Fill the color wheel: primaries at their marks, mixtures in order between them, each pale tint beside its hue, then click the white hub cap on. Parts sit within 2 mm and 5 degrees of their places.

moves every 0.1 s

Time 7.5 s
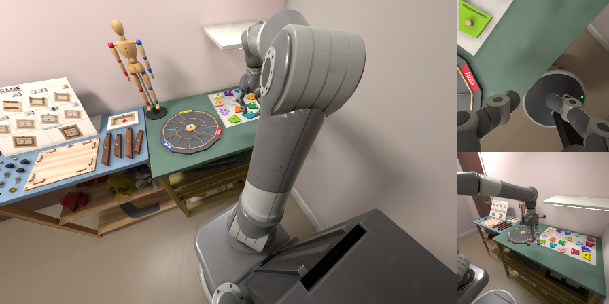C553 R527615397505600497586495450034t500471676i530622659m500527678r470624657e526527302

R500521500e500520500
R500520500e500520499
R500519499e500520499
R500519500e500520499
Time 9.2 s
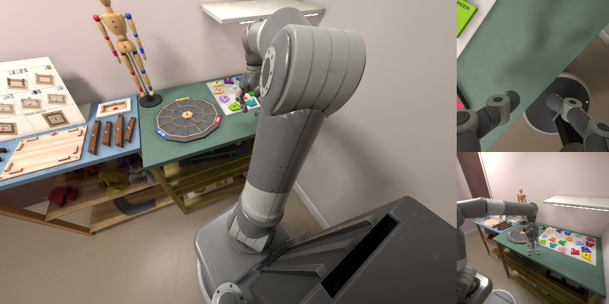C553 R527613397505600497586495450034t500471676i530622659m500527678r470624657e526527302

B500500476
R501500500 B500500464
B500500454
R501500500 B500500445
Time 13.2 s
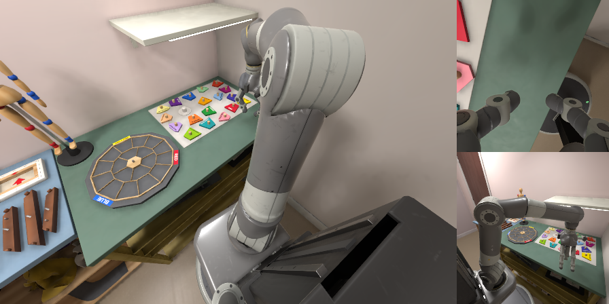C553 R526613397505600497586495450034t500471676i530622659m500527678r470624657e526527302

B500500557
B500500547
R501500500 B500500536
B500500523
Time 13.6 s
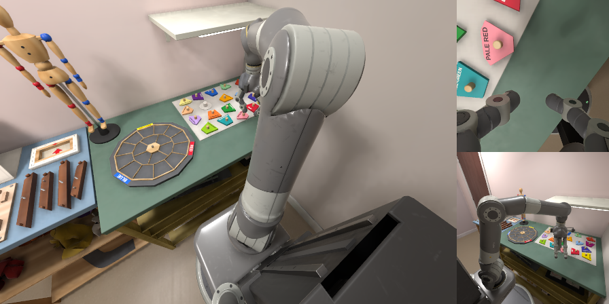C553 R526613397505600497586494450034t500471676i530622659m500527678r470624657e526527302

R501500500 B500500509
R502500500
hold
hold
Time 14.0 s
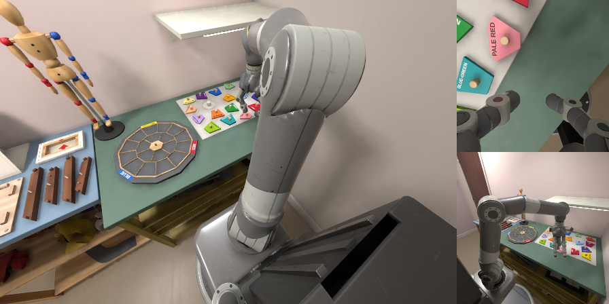C553 R527614397505600497586495450034t500471676i530622659m500527678r470624657e526527302

hold
R502500504501500500500
R505501508502501499500
R510502515503502498500
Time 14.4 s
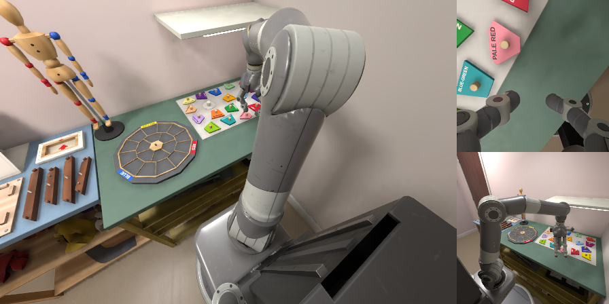C553 R528614399505600499586495449034t500471676i530622659m500527678r470624657e527528302

R514502522505502498500
R518503529507502497500
R521504533508503496500
R523504538509504495500
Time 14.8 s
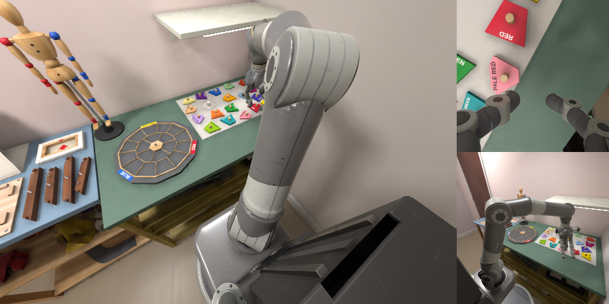C553 R536615411510599507584496446034t500471676i530622659m500527678r470624657e529530309

R526504542511504495500
R526504543511504495500
R526504542510504494500
R524505540510504494500e509511520
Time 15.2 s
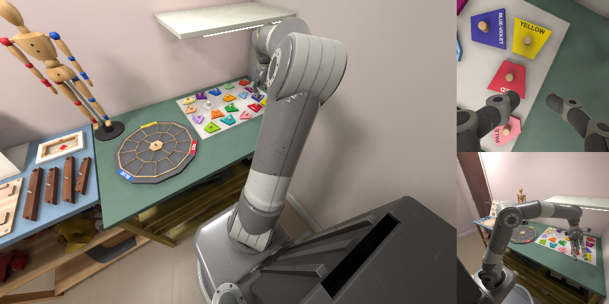C553 R547617430518596520580498440034t500471676i530622659m500527678r470624657e533534319

R522505537510504495500
R519505530508503496500
R514505523506502496500
R510507516505501497500
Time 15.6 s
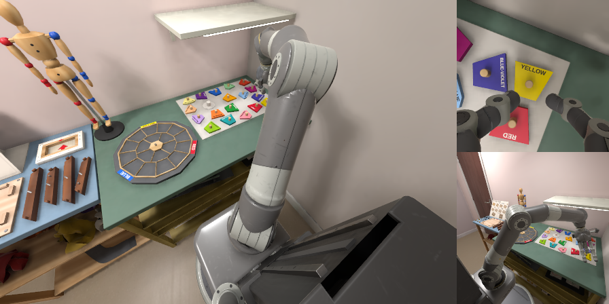C553 R556619444525592529577499436034t500471676i530622659m500527678r470624657e535539326

R507509511504501498500
R503509506
R501508502
R500505500
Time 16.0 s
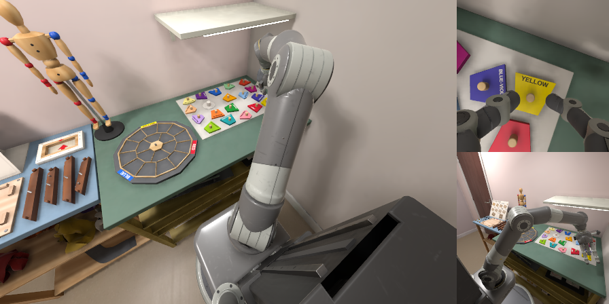C553 R558623447527591532576500435034t500471676i530622659m500527678r470624657e536540328

hold
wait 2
R500500500
hold
R500503500t500505500i500502498m500496500
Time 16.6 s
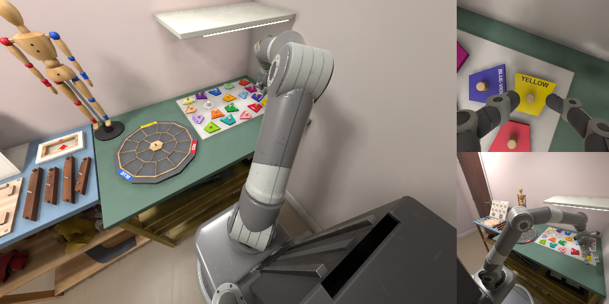C553 R558624448527591532576500435034t500471676i530622659m500527678r470624657e536540328

R498509501
R498513501m500496500
R499513501t500505500m500496500
R500510500t500505500m500496500
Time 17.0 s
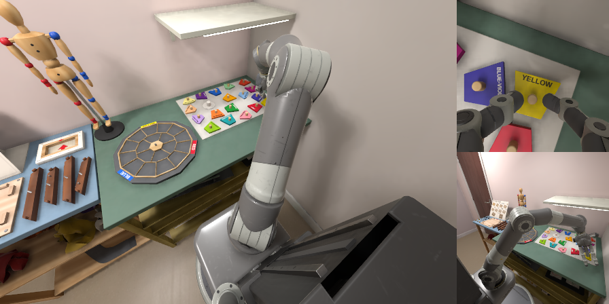C553 R557629448527591532576500436024t500476676i530621660m500523678r470624657e536541330

R500508500m500496500
R500505500t500505500m500496500
R500502500t500504500m500496500
R500502500t500504500m500496500
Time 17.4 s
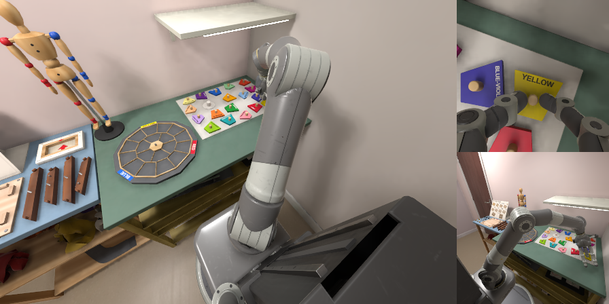C553 R557631448527591532576500435014t500481676i530621660m500518678r470624657e536541330

R500504500t500504500m500496500
R500504500t500501500m500499500
Rt500502499i500501499m500496498r500498501
Ri500499501m500495498r500496504
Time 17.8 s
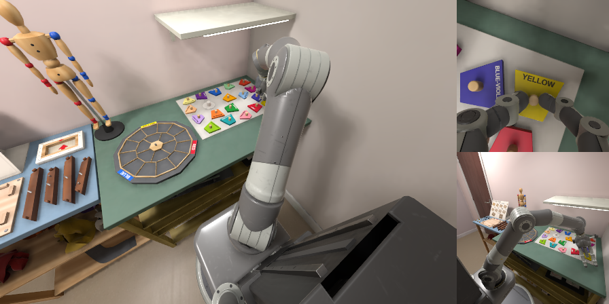C553 R557632448527591533576500436012t500482676i530621661m500517678r470622659e536542331

Rt500503499i500497502m500494498r500495504
Ri500497502r500497503
R500499499
R500492499i500495504r500495503
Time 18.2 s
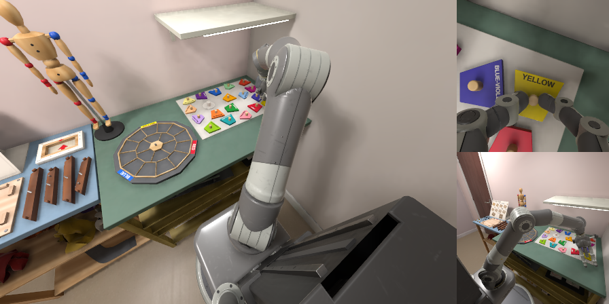C553 R557631448527591532576500435011t500482676i530617663m500517678r470618663e536541330

R498485499500499500500i500493505r500496503
R493482497500498500500e501495492
R485483494500496500500i500498501m500496499r500496503
R476487490500493500500i500499501r500497502
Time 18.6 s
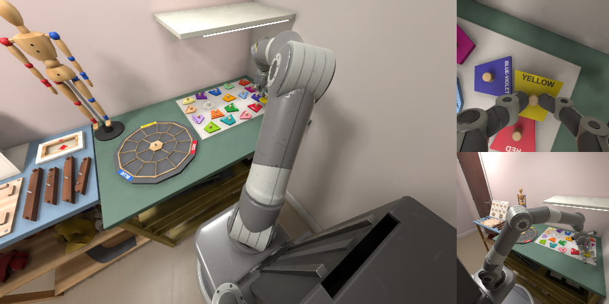C553 R552624446525591534579500439011t500483676i530611667m500517678r470613667e535539327

R465490486500491500500
R458494483500489500500
R452497481500487500500i500500499m500495498r500499500
R447498478499485500500
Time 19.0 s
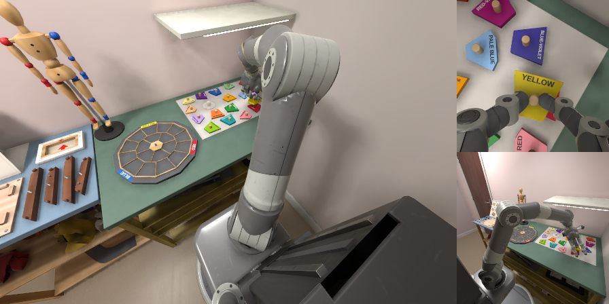C553 R533622438519590538589500455011t500483676i530610668m500517678r470611668e530534318

R445498477499485500500
R444498477500485500500i500500501e491491480
R444499478500485501500
R446499478499485501500
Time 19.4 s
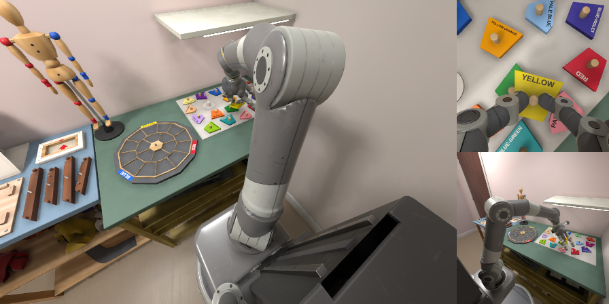C553 R507621428510590542597500477011t500483676i530612668m500517678r470610667e525529309

R445499478499484500500i500502498
R445499478500484500500i500505496
R445498477500485501500
R444498477499485501500i500499500
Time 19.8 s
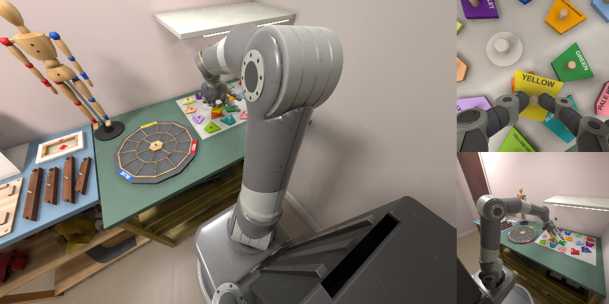C553 R482621418500590543600500501011t500483676i530615665m500517678r470610667e520527302

R444499478499485500500
R445500479500485500500
R445499478500485501500i500498501e497500500
R445498478500484501500
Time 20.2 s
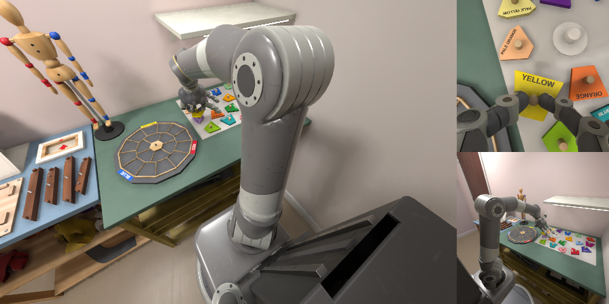C553 R457620407490591541597500524011t500483676i530611667m500517678r470610667e517527301

R446498479500485500500
R444498478499485500500
R444499478499485501500
R445499479500485501500
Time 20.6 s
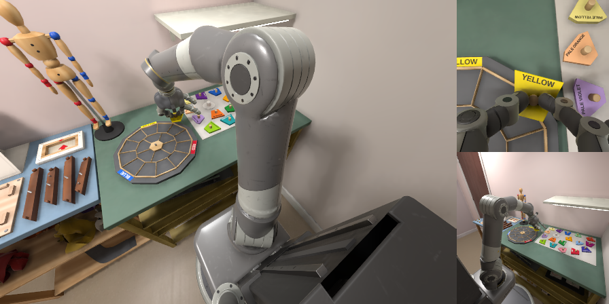C553 R432620397481591537589500546011t500483676i530610668m500517678r470610667e514528305

R447499478500485501500e493506518
R450499480500486501500e493507519
R458501484500488501500e491508517
R465503486500490500500e491507515
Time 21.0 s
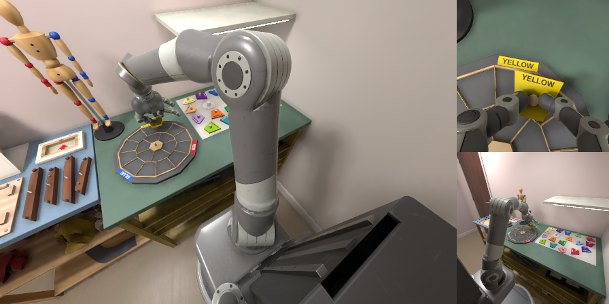C553 R412620389474591533578500563011t500483676i530610668m500517678r470610667e510531313

R475506490500493500500
R483510494500495501500
R489512497500497501500
R495513498
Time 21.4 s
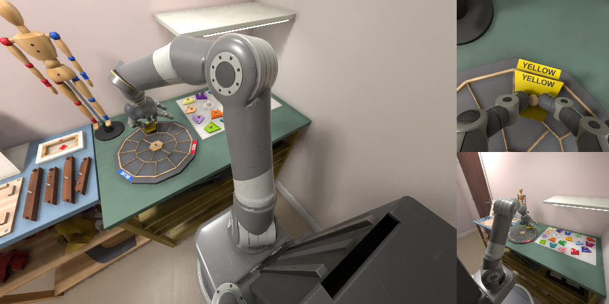C553 R404625386472591531574500568011t500483676i530610668m500517678r470610667e507534318

R498510499
R500505499
hold
hold
hold
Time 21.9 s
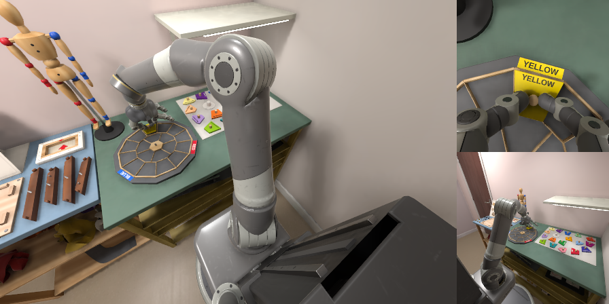C553 R404627386471591531574500568011t500483676i530610668m500517678r470610667e506534318

R501501500500500502500
R502503499500500503500
R501505499500500503500
R500505500
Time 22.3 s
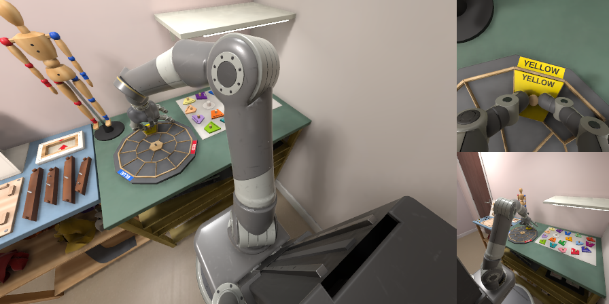C553 R405628386469590531574502568011t500483676i530610668m500517678r470610667e507534318

R500504500
R500503500
R500502500
hold
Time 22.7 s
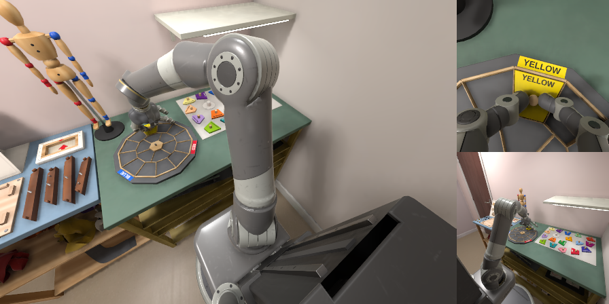C553 R405629386468590531574503568011t500483676i530610668m500517678r470610667e507534318

hold
Rt500502500m500496499
R500501500t500501500m500499500
Rt500499500m500501500
R500500500t500498500m500502500
R500498500t500496500m500503500
R500496500t500495500m500504500
R500492500t500490500i500507495m500508500r500507495
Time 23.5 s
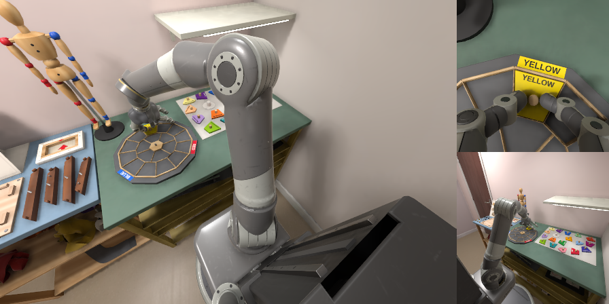C553 R405629386468590531574503568018t500479676i530610668m500520678r470610667e507534318

R501489500i500510493r500510493
R506485502500501499500i500510493r500510493
R512483504500503499500i500508494m500503500r500508494
R521485508500504500500i500505496r500505496
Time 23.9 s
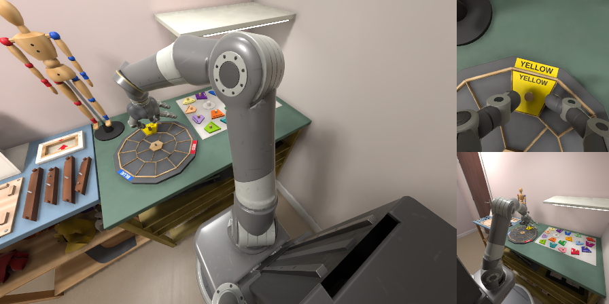C553 R407623387469590532575502566032t500471676i530621660m500527678r470621660e509532315

R530489512499506499500t500499500
R541494516499508499500i500502498r500502498e514494487
R548497518499509499500
R555498521499510499500
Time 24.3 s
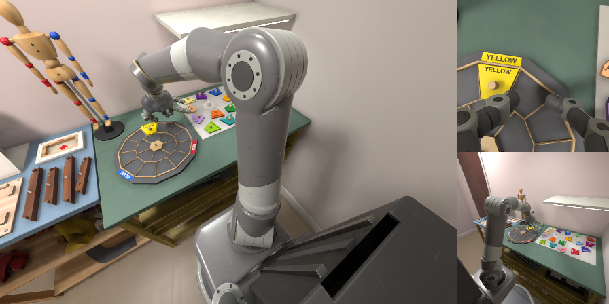C553 R422619392473590534581502559034t500471676i530624658m500528678r470624658e515529308

R558500522498510498500
R559502523498511498500
R559501523498511498500
R559500522498511498500
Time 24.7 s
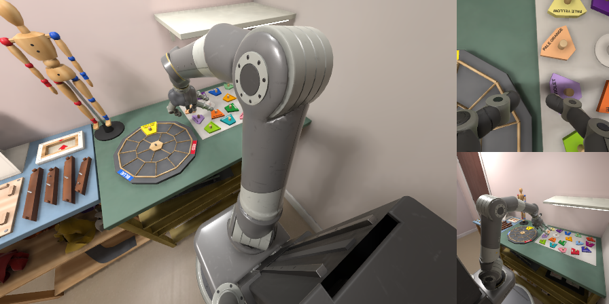C553 R447620402480591535590502545034t500470676i530624657m500528678r470624657e518527302

R560501523499511499500e510500498
R560502523499511499500e512501502
R560501523498512499500
R559500522498512499500
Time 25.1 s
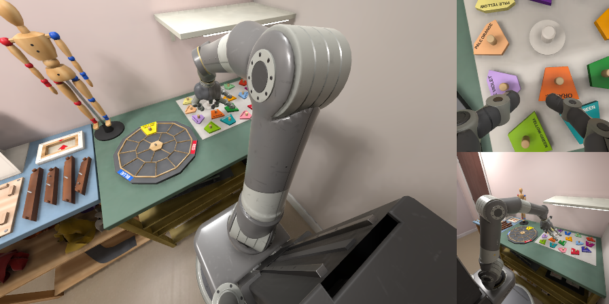C553 R478620414488593536596502526034t500470676i530624657m500528678r470624657e523527302

R560500523498511498500
R560501523498511498500
R559501524499511499500
R559501523499511499500e518507516
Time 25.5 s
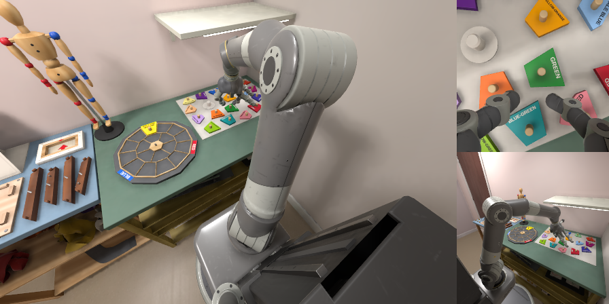C553 R504620425496594534600501510034t500470676i530624657m500528678r470624657e528529307

R559501522498511499500e520509518
R557501522498511499500e517510518
R551501520499510499500e515510518
R541502516499508500500
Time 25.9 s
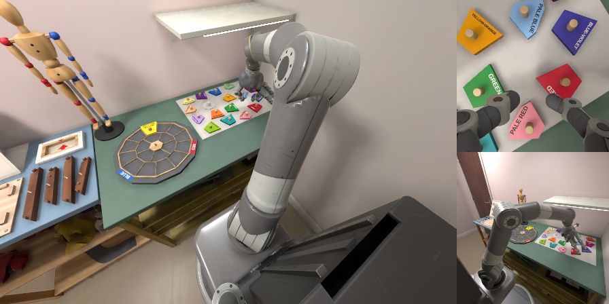C553 R527621433501595532600501495034t500470676i530624657m500528678r470624657e536534316

R532504512500506500500
R522506509500504499500
R514507506500503499500
R508509504
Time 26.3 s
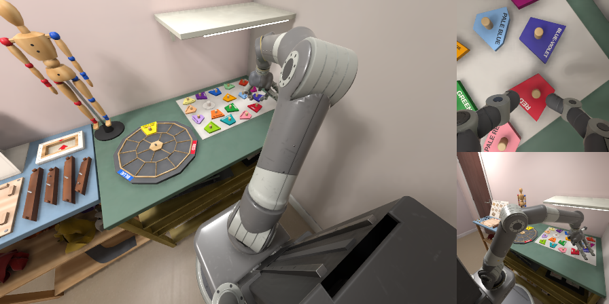C553 R540623438504595531599500486034t500470676i530625657m500528678r470624657e540537321

R504509501
R501505500
hold
hold
hold
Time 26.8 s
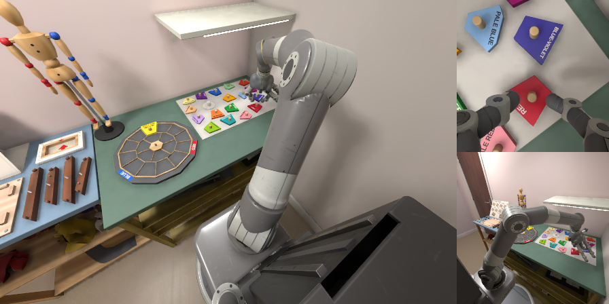C553 R541626439504595531599500486034t500470676i530624657m500528678r470624657e540537321

hold
R499499500
hold
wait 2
R500505499500501500500t500505500m500495500
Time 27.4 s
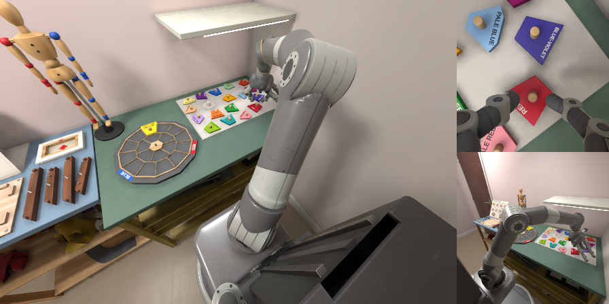C553 R541626439504595531599500486034t500470676i530625657m500528678r470624657e540537321

R499510499
R499511500499500501500t500505500m500495500
R500510500t500505500m500495500
R501507500500500500500t500505500m500495500
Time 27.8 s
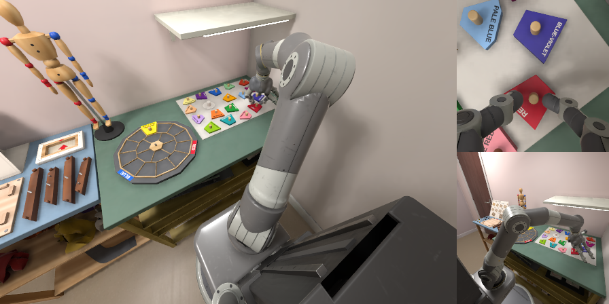C553 R541629439504595530599501485025t500475676i530625657m500523678r470624657e541538322

R500505499t500505500m500495500
Rt500505500m500495500
R500502500t500505500m500495500
R500503500t500505500m500495500
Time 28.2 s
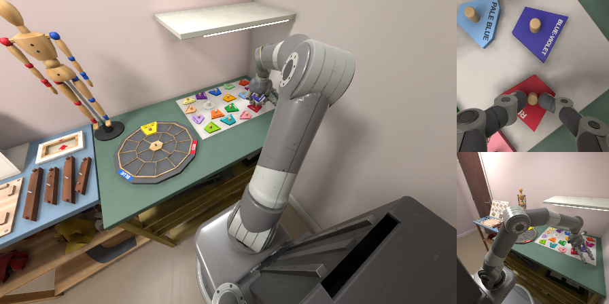C553 R541631439504595530599501485013t500481676i530625657m500517678r470624657e541538323

R500504500t500501499m500498499
Rt500503499i500496503m500494498r500496503
Ri500493506m500494497r500493506
R500503500i500493506r500493506
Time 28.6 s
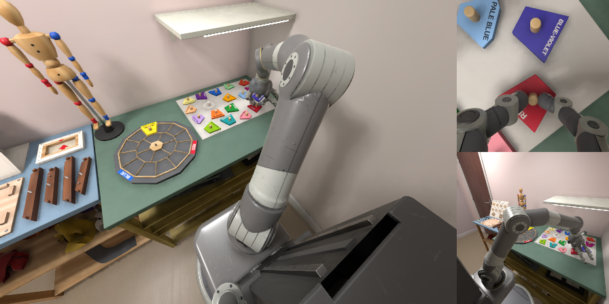C553 R541632439504595531599501485011t500482676i530621659m500516678r470621659e541538323

Ri500494505m500494498r500494505
R500502500i500492506r500493505
R500497500t500503499r500493505
R499490499i500494504r500494504
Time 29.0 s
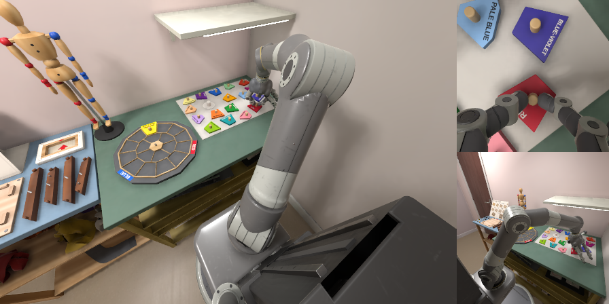C553 R541631439504595530599501485011t500482676i530613666m500516678r470613666e541538323

R496483496500497500500
R492481493500493500500
R485484487500488500500e500493485
R477489481500483500500
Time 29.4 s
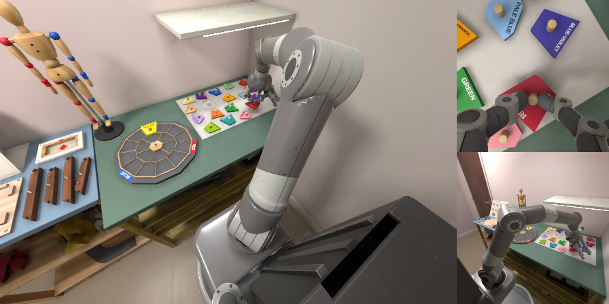C553 R537624435501595531600501496011t500482676i530610668m500516678r470610668e540535318

R470492475500478500500
R464495470500473500500
R460497466499469500500
R458498464499466500500e494491478
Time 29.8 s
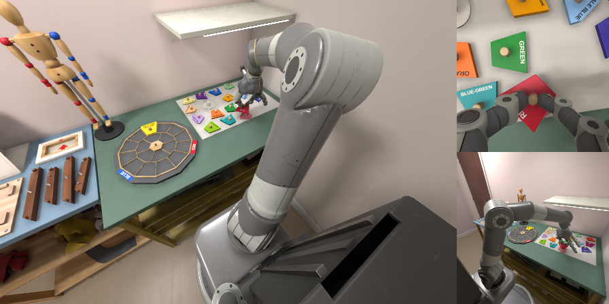C553 R519621420487595528591500542011t500482676i530610668m500516678r470610668e536530307

R456499464499466500500e494493480
R455499463499466501500
R455498463499465501500
R455498463499465501500
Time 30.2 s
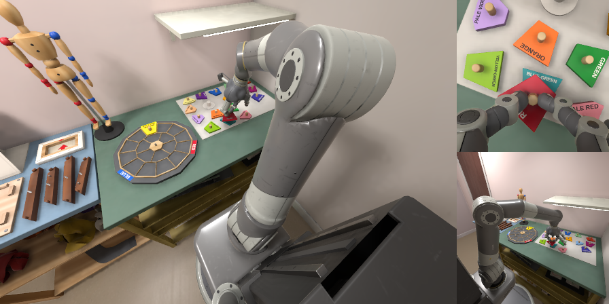C553 R499621404475595518557499582011t500482676i530610668m500516678r470610668e532527298

R455498464499466501500
R455498464499466500500e494498495
R455498464499465500500
R455498464499465501500
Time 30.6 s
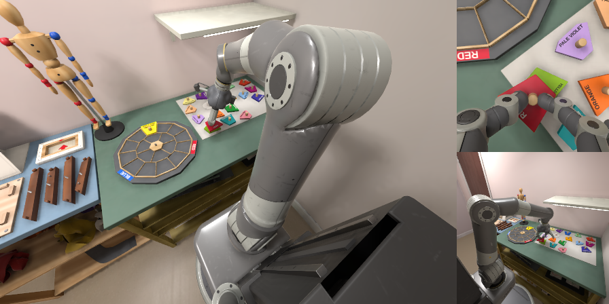C553 R479620387470595503508499600011t500482676i530610668m500516678r470610668e527526294

R453498464499466501500
R454498464499466500500e505503510
R457498466499468500500e510504516
R461499469499471501500
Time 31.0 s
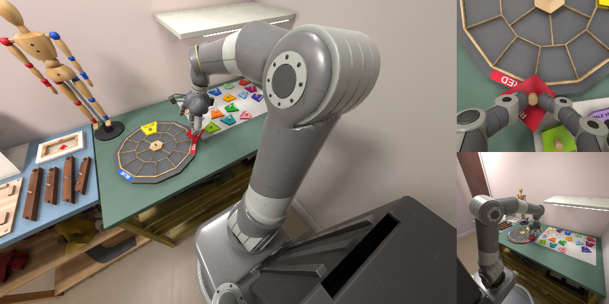C553 R459619371472595487458500591011t500482676i530610668m500516678r470610668e528527298

R468501475499476501500
R475504481499482500500
R482508486499487500500
R488511491500492501500
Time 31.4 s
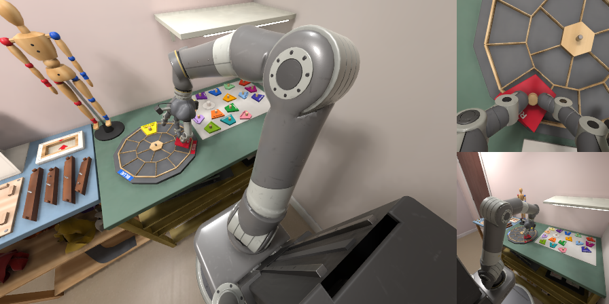C553 R449622363477595480436501577011t500482676i530610668m500516678r470610668e530529306

R495513496500496501500
R498512498
R499508500
R500502500500500500500
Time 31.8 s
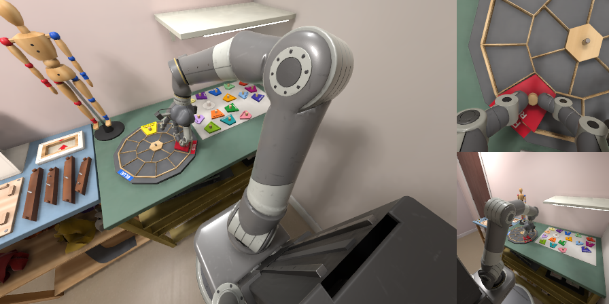C553 R448626362477595479434500575011t500482676i530610668m500516678r470610668e530530310

hold
R500500500
hold
R500501500
R500503500500499500500
